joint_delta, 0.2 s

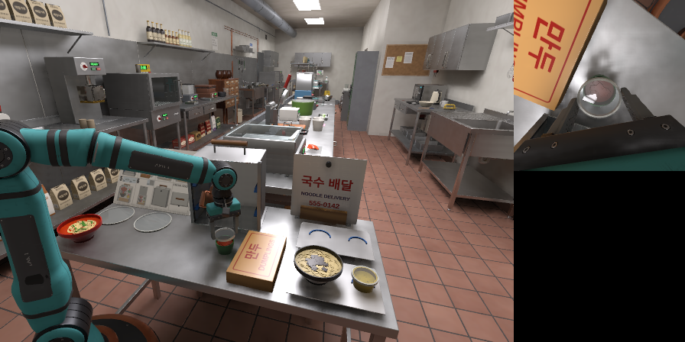R joints 63 -4 115 0 69 -93, 300 -480 79, 0 0 -100, -50 87 0, 75. Base. Camera -495 -644 634, 93 6 -36, 6 -100 1

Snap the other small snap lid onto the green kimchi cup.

R500504511500485500490
